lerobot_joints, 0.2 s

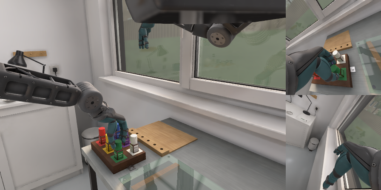R joints 58 8 -43 79 20 -90 39, 672 -44 421, 0 0 -100, 100 1 0, 96, tips 15 -12 123, 21 106 124, 4 106 125, -13 107 122. L joints -7 62 -52 124 11 -33 28, 272 176 97, -1 -1 -100, -73 69 0, 33, tips 15 -23 125, 24 -71 125, 7 -70 125, -10 -40 66. Torso joints 493. Camera -325 234 432, 93 -25 -27, -26 -96 -3
{"right_j1.pos": 57.9, "right_j2.pos": 8.3, "right_j3.pos": -42.7, "right_j4.pos": 79.1, "right_j5.pos": 20.3, "right_j6.pos": -89.6, "right_j7.pos": 38.8, "right_grip.pos": 100, "right_thumb_x.pos": 15.0, "right_thumb_y.pos": -12.0, "right_thumb_z.pos": 123.1, "right_index_x.pos": 21.1, "right_index_y.pos": 105.7, "right_index_z.pos": 124.2, "right_middle_x.pos": 4.0, "right_middle_y.pos": 106.3, "right_middle_z.pos": 125.3, "right_ring_x.pos": -12.5, "right_ring_y.pos": 106.7, "right_ring_z.pos": 121.6, "left_j1.pos": -7.0, "left_j2.pos": 62.2, "left_j3.pos": -52.4, "left_j4.pos": 123.6, "left_j5.pos": 11.0, "left_j6.pos": -32.7, "left_j7.pos": 28.2, "left_grip.pos": 34, "left_thumb_x.pos": 15.2, "left_thumb_y.pos": -22.8, "left_thumb_z.pos": 124.6, "left_index_x.pos": 23.8, "left_index_y.pos": -70.7, "left_index_z.pos": 125.1, "left_middle_x.pos": 6.5, "left_middle_y.pos": -70.5, "left_middle_z.pos": 125.3, "left_ring_x.pos": -10.1, "left_ring_y.pos": -40.0, "left_ring_z.pos": 65.6, "t1.pos": 492.6}

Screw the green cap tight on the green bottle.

{"right_j1.pos": 58.1, "right_j2.pos": 8.3, "right_j3.pos": -42.7, "right_j4.pos": 79.1, "right_j5.pos": 20.3, "right_j6.pos": -89.7, "right_j7.pos": 38.8, "right_grip.pos": 100, "right_thumb_x.pos": 14.9, "right_thumb_y.pos": -12.0, "right_thumb_z.pos": 123.1, "right_index_x.pos": 21.1, "right_index_y.pos": 105.6, "right_index_z.pos": 124.3, "right_middle_x.pos": 3.9, "right_middle_y.pos": 106.3, "right_middle_z.pos": 125.3, "right_ring_x.pos": -12.6, "right_ring_y.pos": 106.7, "right_ring_z.pos": 121.6, "left_j1.pos": -23.5, "left_j2.pos": 49.4, "left_j3.pos": -38.9, "left_j4.pos": 126.1, "left_j5.pos": -10.9, "left_j6.pos": -47.9, "left_j7.pos": 50.1, "left_grip.pos": 34, "left_thumb_x.pos": 15.4, "left_thumb_y.pos": -22.8, "left_thumb_z.pos": 124.6, "left_index_x.pos": 23.8, "left_index_y.pos": -70.6, "left_index_z.pos": 125.1, "left_middle_x.pos": 6.6, "left_middle_y.pos": -70.4, "left_middle_z.pos": 125.3, "left_ring_x.pos": -10.1, "left_ring_y.pos": -39.9, "left_ring_z.pos": 65.3, "t1.pos": 491.5}
